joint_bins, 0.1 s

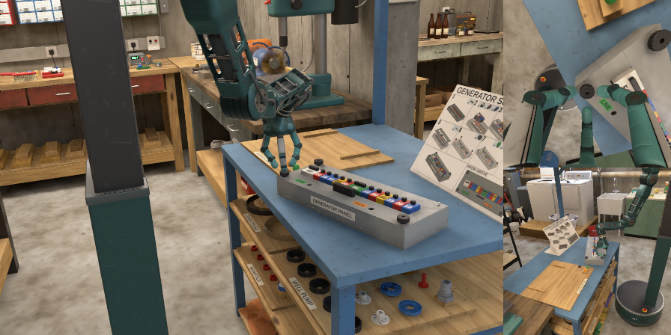R joints -42 17 78 35 -94 93, 345 303 99, 6 -6 -100, 65 -75 9, 37, tips 0 -27 152, 23 13 152, -23 13 152. Torso joints 828. Base. Camera -113 -959 576, 26 90 -34, 95 -30 -6

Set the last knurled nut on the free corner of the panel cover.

130 136 129 129 130 145 66 128 127 129 129 129 129 126 129 129 128 128 128 128
